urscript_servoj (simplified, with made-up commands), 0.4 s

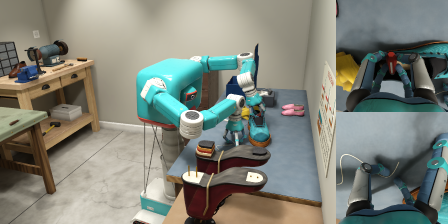R joints 69 46 -61 109 77 -95 49, 433 -163 1, 1 -1 -100, 91 41 0, 17, tips 0 -15 111, 96 0 109, 0 15 111, -95 0 110. L joints 100 26 -81 89 -104 92 50, 511 39 84, 34 20 -92, 81 -56 18, 22, tips 0 16 122, 18 0 124, 0 -19 122, -19 0 121. Torso joints 320. Base. Camera 760 -1400 668, -45 81 -36, 88 46 -6
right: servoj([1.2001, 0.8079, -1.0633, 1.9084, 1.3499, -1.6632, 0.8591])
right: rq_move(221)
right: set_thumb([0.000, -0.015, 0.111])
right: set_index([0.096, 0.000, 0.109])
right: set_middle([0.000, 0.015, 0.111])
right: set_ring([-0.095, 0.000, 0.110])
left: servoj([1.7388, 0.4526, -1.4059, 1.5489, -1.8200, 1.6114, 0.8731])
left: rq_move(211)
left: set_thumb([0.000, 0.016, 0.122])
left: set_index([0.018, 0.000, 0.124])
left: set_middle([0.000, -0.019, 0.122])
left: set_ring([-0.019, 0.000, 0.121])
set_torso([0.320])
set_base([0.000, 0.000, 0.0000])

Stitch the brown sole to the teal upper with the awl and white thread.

right: servoj([1.1958, 0.8057, -1.0666, 1.9075, 1.3443, -1.6593, 0.8593])
right: set_index([0.097, 0.000, 0.108])
right: set_ring([-0.097, 0.000, 0.108])
left: servoj([1.7380, 0.4524, -1.4073, 1.5502, -1.8221, 1.6100, 0.8759])
left: rq_move(241)
left: set_thumb([0.000, 0.010, 0.119])
left: set_index([0.014, 0.000, 0.123])
left: set_middle([0.000, 0.012, 0.101])
left: set_ring([0.011, 0.000, 0.102])
set_base([0.000, 0.000, 0.0003])
